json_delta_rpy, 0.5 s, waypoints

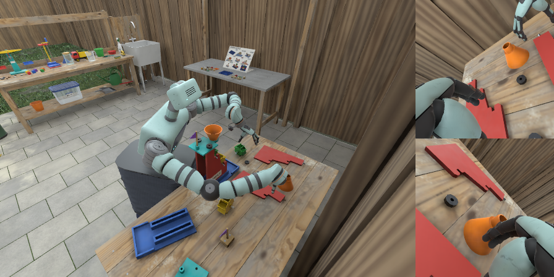R 730 -107 71, -1 0 -100, 49 87 0, 70, tips 13 -2 105, 18 81 105, 3 81 105. L 551 103 171, 0 0 -100, -100 0 0, 81, tips 13 10 103, 18 -89 104, 3 -90 105. Base. Camera 579 -829 867, -23 78 -59, 97 26 -3

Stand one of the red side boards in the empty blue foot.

{"right": {"position": {"x": -0.9, "y": 3.5, "z": -49.4}, "rotation": {"roll": -0.3, "pitch": -0.4, "yaw": -0.1}, "grip": 0.88, "thumb": {"thumb_x": 0.1, "thumb_y": -0.2, "thumb_z": 0.0}, "index": {"index_x": -0.1, "index_y": -0.4, "index_z": 0.3}, "middle": {"middle_x": 0.0, "middle_y": 0.2, "middle_z": 0.0}}, "left": {"position": {"x": -0.3, "y": -0.1, "z": -0.1}, "rotation": {"roll": 0.0, "pitch": 0.1, "yaw": 0.0}}, "base": {"forward": -0.1, "left": 0.0, "turn_left": 0.0}}
